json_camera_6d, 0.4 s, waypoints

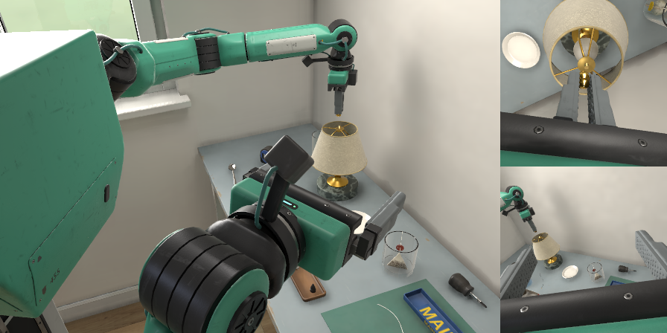R 98 16 440, 63 -34 70, 78 36 -52, 110. L 256 -168 1181, 8 85 52, 35 -52 78, 11. Base. Camera 786, -8 -85 -53
{"right": {"position": [0.098, 0.016, 0.440], "rotation": [0.077, -0.865, -0.496, 0.776, 0.365, -0.515], "gripper": 0.110}, "left": {"position": [0.256, -0.168, 1.181], "rotation": [-0.933, -0.121, 0.339, 0.351, -0.515, 0.782], "gripper": 0.011}, "base": [0.000, 0.000, 0.000]}

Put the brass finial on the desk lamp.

{"right": {"position": [0.097, 0.016, 0.439], "rotation": [0.078, -0.865, -0.496, 0.776, 0.365, -0.515], "gripper": 0.110}, "left": {"position": [0.257, -0.169, 1.183], "rotation": [-0.940, -0.119, 0.321, 0.334, -0.517, 0.788], "gripper": 0.000}, "base": [0.000, 0.000, 0.000]}
